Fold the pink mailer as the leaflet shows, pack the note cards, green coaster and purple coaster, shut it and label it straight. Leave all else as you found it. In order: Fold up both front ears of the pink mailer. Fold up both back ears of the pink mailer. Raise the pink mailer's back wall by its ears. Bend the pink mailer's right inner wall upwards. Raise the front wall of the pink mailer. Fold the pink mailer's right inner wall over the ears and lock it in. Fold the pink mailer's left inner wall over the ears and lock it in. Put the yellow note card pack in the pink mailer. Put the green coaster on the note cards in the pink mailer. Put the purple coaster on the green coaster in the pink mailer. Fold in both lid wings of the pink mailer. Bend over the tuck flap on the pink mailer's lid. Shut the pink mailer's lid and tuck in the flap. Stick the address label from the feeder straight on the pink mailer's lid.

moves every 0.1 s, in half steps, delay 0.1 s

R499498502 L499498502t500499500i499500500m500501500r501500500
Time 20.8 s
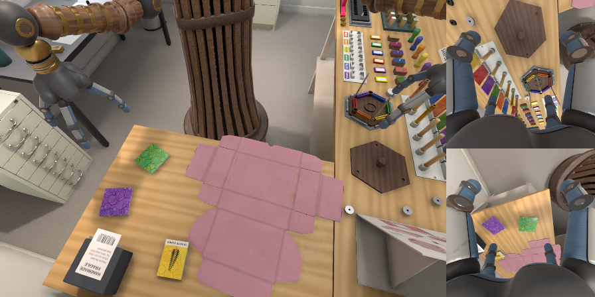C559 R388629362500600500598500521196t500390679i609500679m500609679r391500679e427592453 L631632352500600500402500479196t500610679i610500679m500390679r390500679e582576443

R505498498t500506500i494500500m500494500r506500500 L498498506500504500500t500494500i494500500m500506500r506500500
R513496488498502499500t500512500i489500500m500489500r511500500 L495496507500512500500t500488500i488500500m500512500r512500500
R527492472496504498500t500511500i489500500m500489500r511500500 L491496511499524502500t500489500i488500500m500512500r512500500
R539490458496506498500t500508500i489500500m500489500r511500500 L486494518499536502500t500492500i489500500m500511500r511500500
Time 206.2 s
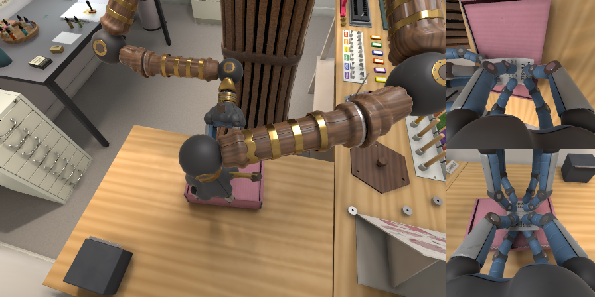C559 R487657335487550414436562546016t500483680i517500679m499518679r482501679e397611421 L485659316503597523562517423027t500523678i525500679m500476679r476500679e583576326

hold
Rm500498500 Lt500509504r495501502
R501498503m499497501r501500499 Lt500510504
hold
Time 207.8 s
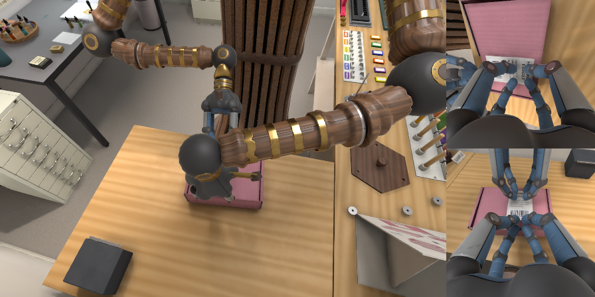C559 R487654347494554416432559543014t500484679i517500679m500517679r483500679e390606424 L485658316503597523562517423028t500524678i525500679m500476679r475500679e583576326

R500494517504494500500
R501496507 Lt500513505r496499502
hold
Lr496499503
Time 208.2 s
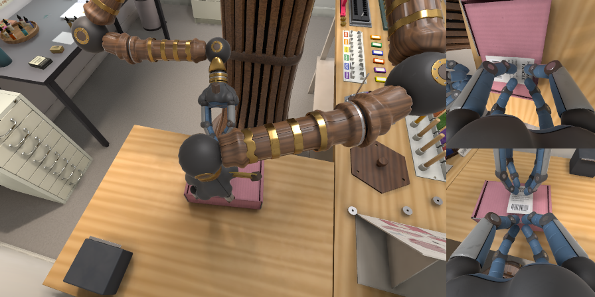C559 R487653352499557418430558542014t500484679i517500679m500517679r483500679e386602424 L485658316503597523562517423028t500524678i525500679m500476679r474500679e583576326

Lr497499503
hold
Lr496498502
Lt500511504
R504500502
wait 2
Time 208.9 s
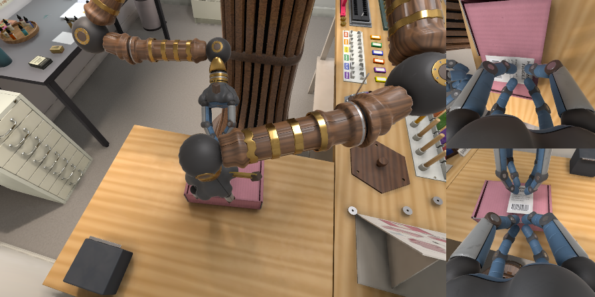C559 R487653352498557418430558542014t500484679i517500679m500517679r483500679e386602424 L484658316502597523562517423029t500525678i525500679m500476679r475500679e583576326

Lt500510504
hold
L505510504
L505510509500500500500r496499501
L505510515498500499500
L505510524496500500500t500509504
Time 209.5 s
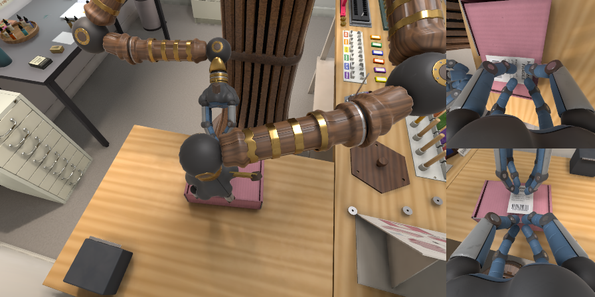C559 R487653352498557418430558542014t500484679i517500679m500517679r483500679e386602424 L485658317502597522562516423030t500525679i525500679m500476679r475500679e583576326

L507510531496500500500r497499501
L508510533497500501500
L509512532497500501500t500505503r500499500
L507512526r502501499
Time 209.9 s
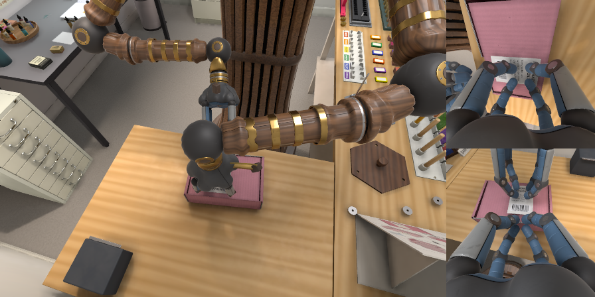C559 R487653352498557418430558542014t500484679i517500679m500517679r483500679e386602424 L485658321502599517562512422033t500528680i525500679m500476679r472499680e586577327

L505512519t500503502r503501499
Lt500503502r503501499
Lt500502501
hold
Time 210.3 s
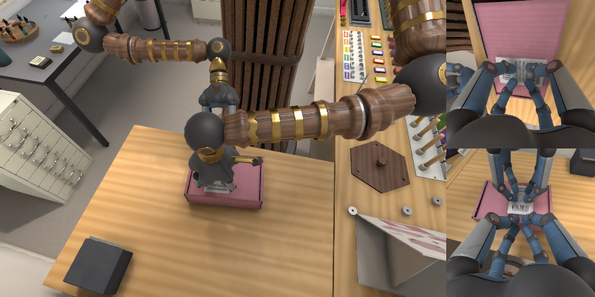C559 R487653352498557418430558542014t500484679i517500679m500517679r483500679e386602424 L486659323502599516562511422031t500527680i525500679m500476679r475500679e587577327

Lt500502501
R495498502501500498500 L502510512t500501502
R486496503504500495500 L503510514503500499500
R469492507509500489500 L502510520e496502500
R451488508514502482500 L502510527503500499500
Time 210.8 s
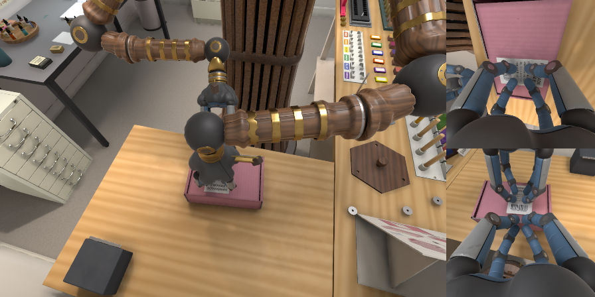C559 R485653352500559419432559543014t500484679i517500679m500517679r483500679e381598426 L486659324503599516562511422029t500524679i525500679m500476679r475500679e586577327

R439488507518504477500e431430552 L504510532503500497500t500503501
R435492501521508470500e435428564 L505512535
R434494493521516463500 L505512535503500499500t500504501
R438498483523520460500 L507512535
